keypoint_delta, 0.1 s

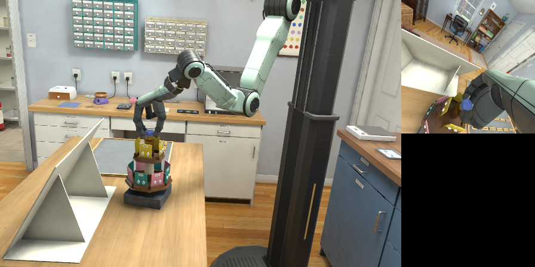R -146 352 1066, -1 100 0, -93 -1 36, 24, tips 19 33 149, 31 76 150, 8 76 150, -13 50 69. Base. Camera 601, 2 31 95, 100 -6 0

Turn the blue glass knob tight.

R500500499504500499497500503t501500500i500501500m500500499r500500501
